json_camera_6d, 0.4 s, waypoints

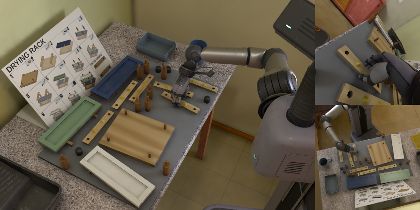R 92 -14 1379, -1 65 76, -58 61 -54, 22, tips 13 22 104, 20 56 105, 6 56 105, -8 34 53. Base. Camera 1055, 1 -66 -75
{"arm": {"position": [0.092, -0.014, 1.379], "rotation": [0.813, 0.447, -0.374, -0.583, 0.611, -0.536], "gripper": 0.022, "thumb": [0.013, 0.022, 0.104], "index": [0.020, 0.056, 0.105], "middle": [0.006, 0.056, 0.105], "ring": [-0.008, 0.034, 0.053]}, "base": [0.000, 0.000, 0.000]}

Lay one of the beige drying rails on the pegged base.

{"arm": {"position": [0.082, -0.033, 1.342], "rotation": [0.736, 0.518, -0.436, -0.677, 0.551, -0.488], "gripper": 0.007, "thumb": [0.015, 0.044, 0.096], "index": [0.019, 0.045, 0.102], "middle": [0.005, 0.045, 0.101], "ring": [-0.008, 0.034, 0.050]}, "base": [0.000, 0.000, 0.000]}
